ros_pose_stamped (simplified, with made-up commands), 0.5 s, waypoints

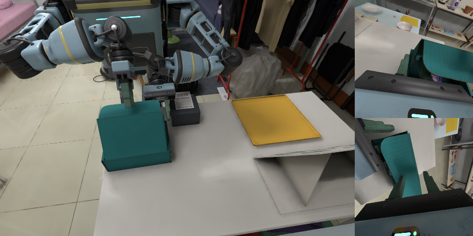R 514 30 214, 57 0 -82, 82 2 57, 48. L 521 130 136, 90 4 -43, 5 -100 1, 25. Base. Camera 960 132 586, -69 7 -72, 13 99 -3
right_pose: {position: {x: 0.5143, y: 0.0298, z: 0.2142}, orientation: {x: 0.669, y: 0.681, z: 0.210, w: 0.212}}
right_gripper: {position: 0.0481}
left_pose: {position: {x: 0.5212, y: 0.1304, z: 0.1360}, orientation: {x: -0.846, y: -0.023, z: -0.532, w: 0.006}}
left_gripper: {position: 0.0252}
base: {forward: 0.0000, left: 0.0000, turn_left: 0.000}

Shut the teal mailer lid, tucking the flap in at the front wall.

right_pose: {position: {x: 0.5142, y: 0.0302, z: 0.2138}, orientation: {x: 0.670, y: 0.680, z: 0.209, w: 0.211}}
right_gripper: {position: 0.0483}
left_pose: {position: {x: 0.4967, y: 0.1652, z: 0.1424}, orientation: {x: -0.866, y: 0.179, z: -0.463, w: -0.069}}
left_gripper: {position: 0.0261}
base: {forward: -0.0002, left: 0.0000, turn_left: 0.000}
